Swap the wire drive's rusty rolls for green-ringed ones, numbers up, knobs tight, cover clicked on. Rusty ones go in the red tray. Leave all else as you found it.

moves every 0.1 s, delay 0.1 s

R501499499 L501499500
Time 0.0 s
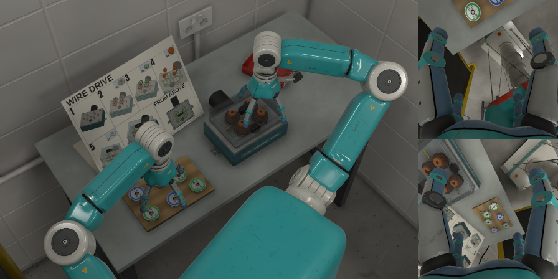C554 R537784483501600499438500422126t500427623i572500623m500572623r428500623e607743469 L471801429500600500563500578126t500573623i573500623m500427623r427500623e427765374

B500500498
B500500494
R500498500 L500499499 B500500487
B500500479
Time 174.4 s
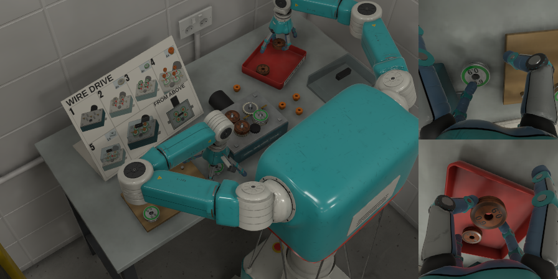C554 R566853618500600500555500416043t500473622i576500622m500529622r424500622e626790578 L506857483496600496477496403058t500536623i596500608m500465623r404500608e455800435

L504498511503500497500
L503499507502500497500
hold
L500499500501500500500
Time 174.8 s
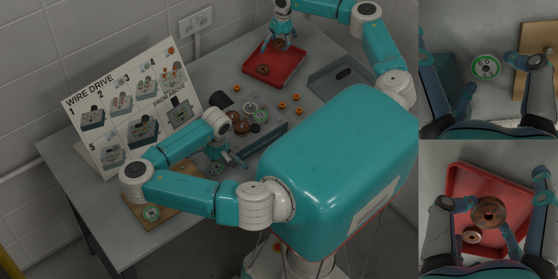C554 R566853618500600500555500416043t500473622i576500622m500529622r424500622e626790578 L507857486500600499477499403058t500536623i596500608m500465623r404500608e455800435

hold
L501499499
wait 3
L501499498
hold
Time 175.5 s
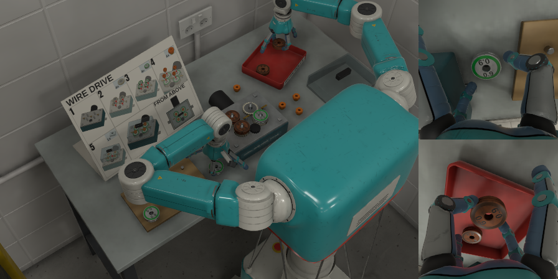C554 R566853618500600500555500416043t500473622i576500622m500529622r424500622e626790578 L507857486500600500477500403058t500536623i596500608m500465623r404500608e455800435

hold
hold
L501504503
L500511505
L500514504
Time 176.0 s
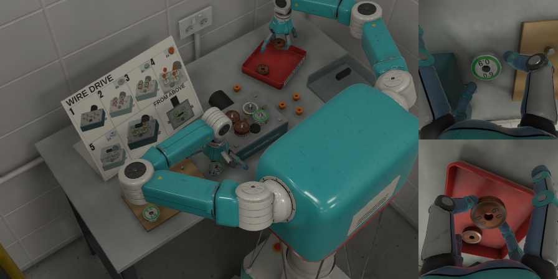C554 R566853618500600500555500416043t500473622i576500622m500529622r424500622e626790578 L507859487500600500477500403058t500536623i596500608m500465623r404500608e456802436

L500513501
L501508500
hold
hold
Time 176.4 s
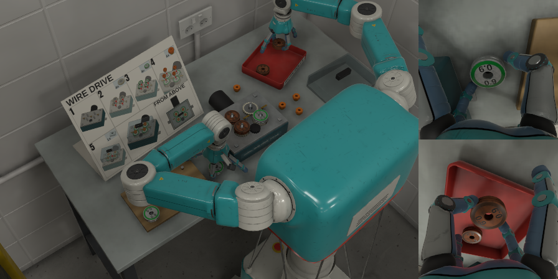C554 R566853618500600500555500416043t500473622i576500622m500529622r424500622e626790578 L507864488500600500477500403058t500536623i596500608m500465623r404500608e457804436

hold
Lt500495500m500505500
hold
Lt500495500m500505500
Lt500495500m500505500
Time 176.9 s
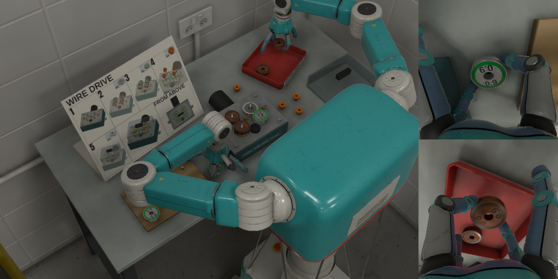C554 R566853618500600500555500416043t500473622i576500622m500529622r424500622e626790578 L507864488500600500477500403048t500531623i596500608m500469623r404500608e457804436

Lt500494499i499500501m500508498r500500501
Lt500480491i496500503m500529486r502500502
Lt500468481i495500504m500543470r505500504
Li495500504r505500504
L500496499t500470483i495500504m500542472r505500504
